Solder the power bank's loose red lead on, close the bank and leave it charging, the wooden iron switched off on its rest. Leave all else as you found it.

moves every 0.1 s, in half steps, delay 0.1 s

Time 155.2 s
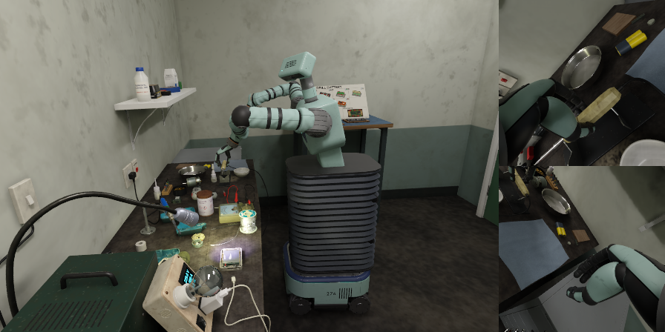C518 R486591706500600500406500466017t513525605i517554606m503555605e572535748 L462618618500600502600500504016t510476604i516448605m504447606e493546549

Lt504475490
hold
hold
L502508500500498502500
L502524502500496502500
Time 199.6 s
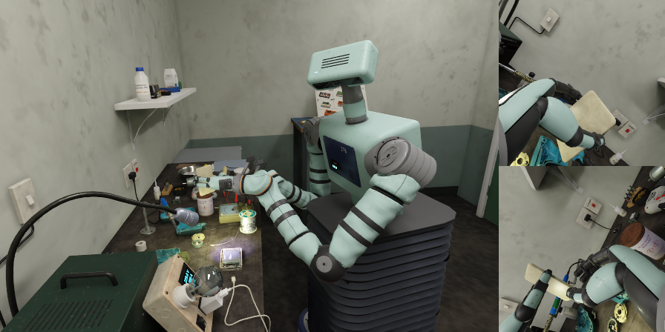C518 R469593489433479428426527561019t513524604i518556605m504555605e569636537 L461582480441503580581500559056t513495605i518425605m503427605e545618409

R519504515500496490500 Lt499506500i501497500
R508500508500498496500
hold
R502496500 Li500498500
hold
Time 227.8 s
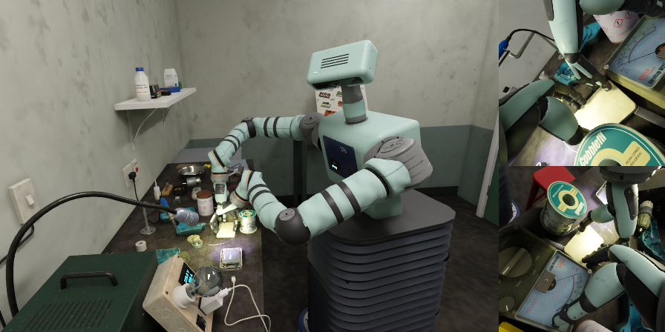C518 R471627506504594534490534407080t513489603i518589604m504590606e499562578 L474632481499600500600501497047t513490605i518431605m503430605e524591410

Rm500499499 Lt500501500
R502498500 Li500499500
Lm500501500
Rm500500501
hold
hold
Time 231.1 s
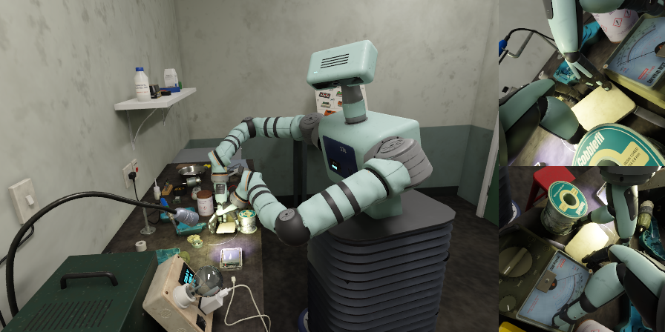C518 R471628506504594534490534407080t513489603i518589604m504590606e499562578 L473633481499600500600501497076t513505605i518416605m503417605e524591410

hold
Rm500500499 L502496498494500500500t500498500i500502500m500501500
L502494500488500500500t500494501i500504501m500502500
L502492502484500499500t500498500i500501500m500500499
L502494500484500499500t500497500i500502500m500502500
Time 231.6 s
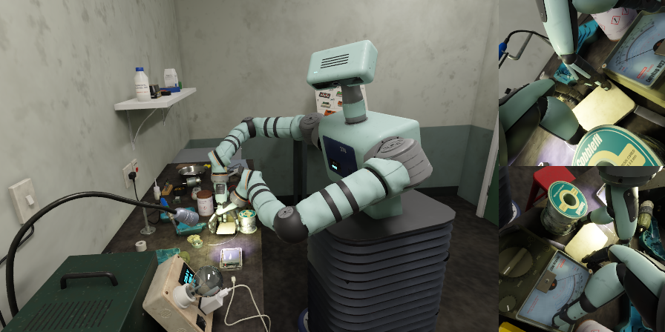C518 R471628506504594534490534407080t513489603i518589604m504590605e499562578 L473633481500600494600500497071t513502605i518419606m503418605e523591412

Lt500501499i500500499m500501500
L502496498498500500500t500499500i500501500m500502500
Rm500500501 Lt500501500i500499500m500501500
Lt500496500i500505500m500505500
Li500504500m500505501
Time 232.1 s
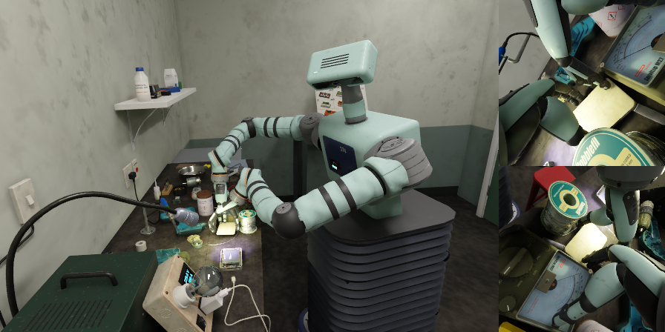C518 R471628506504594534490534407080t513489603i518589604m504590605e499562578 L473632481500599488600499497069t513501605i518419606m503420605e522589414

Li500504500m500505500
Lt500497500i500504500m500505500
Lt500502500i500504500m500500499
Lt500498500i500501500m500501500
Lt500493500i500502500m500501500
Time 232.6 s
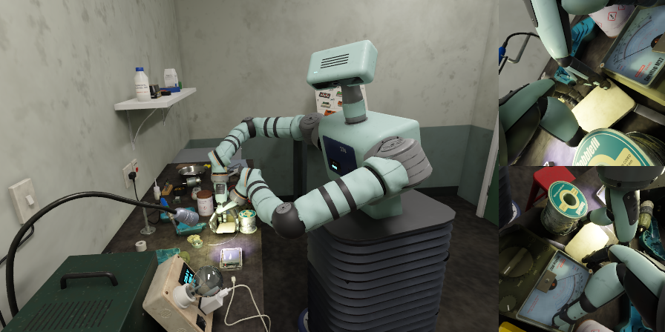C518 R471628506504594534490534407080t513489603i518589604m504590606e499562578 L473632481500599488600499497062t513500605i518425605m503425605e522589414

Lt500487500i500504500m500503500
Li500506500m500504500
Lt500489500i500508500m500506500
Lt501489500
Rm500500499
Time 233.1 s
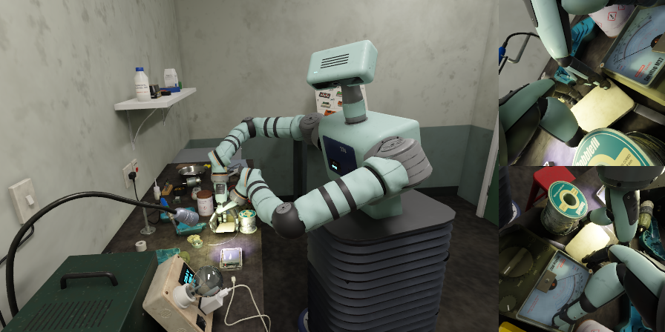C518 R471628506504594534490534407080t513489603i518589604m503589606e499562578 L473632481500599488600499497058t513496605i518425605m503426605e522589414

hold
hold
R502490500
R502482500
R502474500
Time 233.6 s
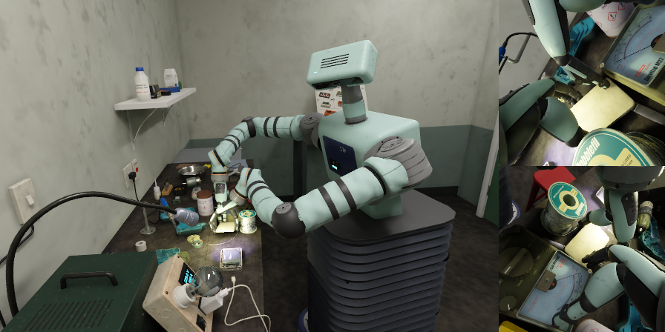C518 R471627506504594534490534407080t513489603i518589604m503589605e499562578 L473632481500599488600499497058t513496605i518426605m503426605e522589414

R502470500m500500501
R502468502 L502494498
R502464506 L502492496
R502462508 L502490494504500500500
R502464506 L502490492508500500500
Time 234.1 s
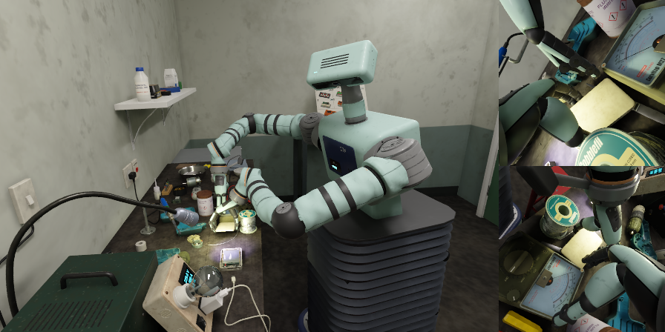C518 R471619507504594534490534407080t513489603i518589604m503590606e500558579 L473632481500599489600499497057t513496605i518426605m503427605e522589414

R502476502 L500490490512498502500
L500492488514498501500
L500494488516498501500
L500492490516500501500
L500492488516500501500
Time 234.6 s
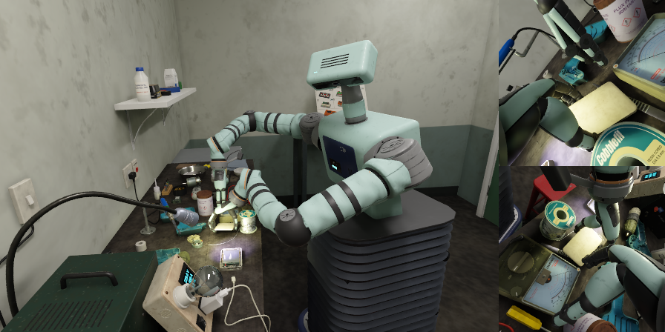C518 R471615508504594534490534407080t513489603i518589604m503589606e501555580 L473630478499600501600501498056t513496605i518425605m503429605e524591408

R504496500 L502494488514498501500e507502474
L502494494508498502500
hold
hold
L502496498
hold
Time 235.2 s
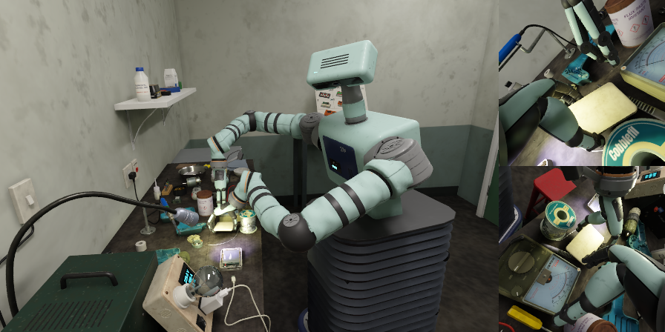C518 R471615508504594534490534407080t513489603i518589604m503589606e501555580 L472630477498600509600502499056t513496605i518425605m503429605e525591403

hold
R504492490488510506500t500508502i500497501m500497500 L505488478
R505486480478520511500t500513501i500492501m500492499 L506480458
R507482478474524511500t500516501i500489501m500489500 L508476448
R509482478474524511500t500512500i500488500m500488500 L510480444
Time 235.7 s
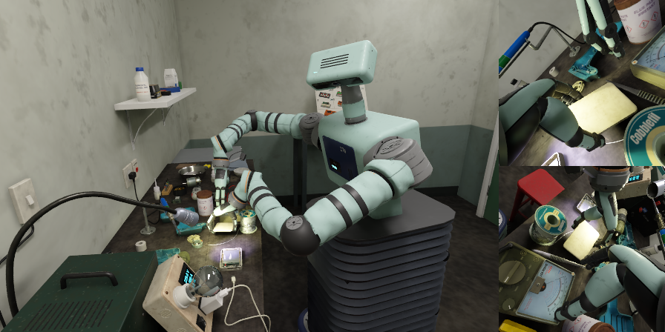C518 R472614505502597524479524405073t513498605i518583606m504584605e503555583 L473627471498600509600502499056t513496605i518425605m503429605e526591399

R509486478474524513500t500511500i500489500m500488500 L514486439502498500500
R509486474474524513500t500506500i500496500m500495500 L518492437502496500500
R509488468474524513500t500506500i500496500m500495500 L519496435500494498500t501489500i499509500m500500499
R511492462474524511500t500505500i500496500m500495500 L521498433500494498500
R514498451476522511500 L521500433500494500500e534492445
